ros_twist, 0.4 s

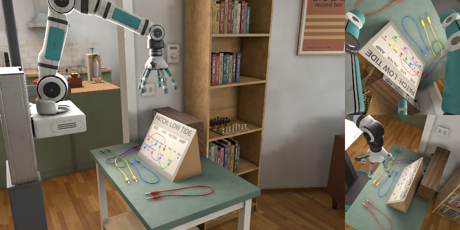R 512 -91 493, 0 0 -100, 0 100 0, 158, tips 0 -90 147, 85 -28 147, 53 73 147, -53 73 147, -85 -28 147. Base. Camera -94 -1312 735, 47 84 -27, 87 -49 -1

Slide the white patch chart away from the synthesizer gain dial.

twist: {linear: {x: -0.006, y: 0.000, z: 0.002}, angular: {x: 0.00, y: 0.00, z: 0.00}}
gripper: {position: 0.158}
thumb: {thumb_x: 0.000, thumb_y: 0.000, thumb_z: 0.000}
index: {index_x: 0.000, index_y: 0.000, index_z: 0.000}
middle: {middle_x: 0.000, middle_y: 0.000, middle_z: 0.000}
ring: {ring_x: 0.000, ring_y: 0.000, ring_z: 0.000}
little: {little_x: 0.000, little_y: 0.000, little_z: 0.000}
cmd_vel: {linear: {x: 0.016, y: 0.000}, angular: {z: 0.026}}
